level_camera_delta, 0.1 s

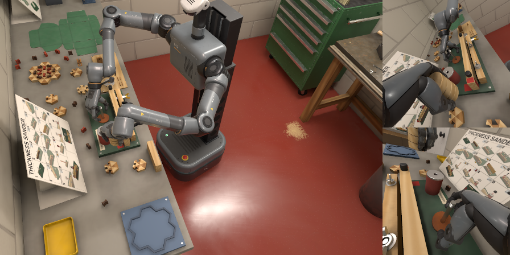R -360 1180 950, 29 95 -10, -41 3 -91, 38, tips 17 9 115, 27 83 116, 6 44 75, -13 40 66. L -245 1074 733, 0 100 0, 72 0 -69, 45, tips 16 -16 123, 26 -78 125, 6 -77 125, -15 -70 121. Base. Camera 1230, 6 80 60, 100 -8 0

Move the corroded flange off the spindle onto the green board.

R501504500500500500501t500500500i500500500m500500500r500500500 L500500500500500500485t504465490i498524494m500514497r500500500
